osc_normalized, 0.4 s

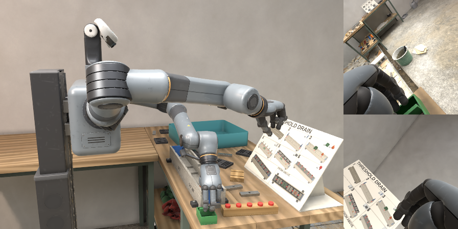R 589 -343 329, 45 21 -87, 79 36 50, 19, tips 17 29 124, 25 65 125, 6 64 124, -13 40 67. L 398 -286 56, 0 -2 -100, 17 98 -2, 20, tips 16 -29 124, 25 -65 125, 6 -65 124, -13 -40 67. Base. Camera 56 -1111 565, 25 94 -21, 97 -25 0

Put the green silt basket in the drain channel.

[0.000, 0.000, 0.000, 0.000, 0.000, 0.000, 0.61, 0.000, 0.000, 0.000, 0.000, 0.000, 0.000, 0.000, 0.000, 0.000, 0.000, 0.000, 0.000, 0.003, -0.001, -0.057, 0.000, 0.000, 0.000, 0.58, 0.000, 0.000, 0.000, 0.000, 0.000, 0.000, 0.000, 0.000, 0.000, 0.000, 0.000, 0.000, 0.000, 0.000, 0.000]
